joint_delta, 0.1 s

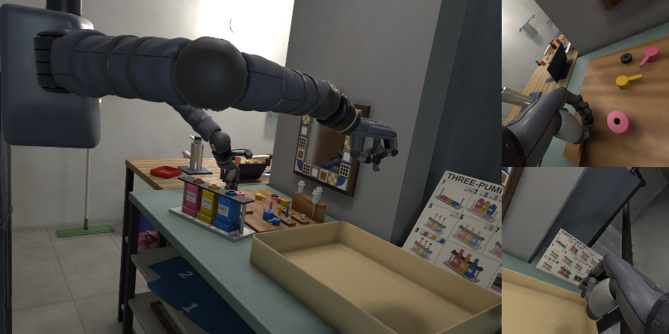R joints 95 62 -99 96 41 -40 61, 688 -331 295, 43 1 -90, 90 -1 43, 0, tips 21 44 80, 18 47 124, 6 44 75, -10 40 66, -22 39 60. L joints 84 41 -121 82 48 -62 112, 610 337 25, -1 0 -100, -68 -73 1, 22, tips 15 -29 125, 24 -65 126, 7 -67 126, -10 -40 66, -21 -39 60. Torso joints 787. Base. Camera 91 -1023 456, 39 89 -22, 92 -37 12

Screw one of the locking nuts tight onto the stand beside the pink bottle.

Rt500500500i500501501m500500500r500500500l500499500 L500500500500500500500497t500498499i499502499m500502499r500500500l500500500 B500500500
